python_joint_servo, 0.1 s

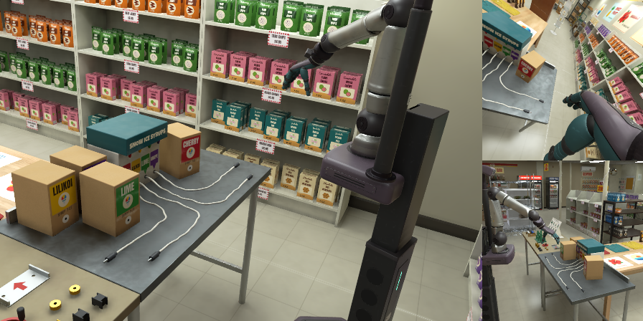R joints 21 -1 -4 115 26 34 -42, 458 -115 452, 0 0 -100, 100 0 0, 96, tips 15 -12 123, 21 106 124, 4 106 125, -13 107 122, -28 104 102. Torso joints 888. Base. Camera -492 1337 885, 58 -70 -41, -74 -67 9
arm.servo_j([0.358, -0.016, -0.066, 2.013, 0.457, 0.592, -0.734])
arm.gripper.move(0.096)
arm.move_thumb(0.015, -0.012, 0.123)
arm.move_index(0.021, 0.106, 0.124)
arm.move_middle(0.004, 0.106, 0.125)
arm.move_ring(-0.013, 0.107, 0.122)
arm.move_little(-0.028, 0.104, 0.102)
torso.move(0.888)
base.move(0.000, 0.000, 0.000)

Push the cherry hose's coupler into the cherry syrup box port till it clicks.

arm.servo_j([0.358, -0.015, -0.065, 2.012, 0.455, 0.592, -0.732])
base.move(0.042, 0.027, 0.033)
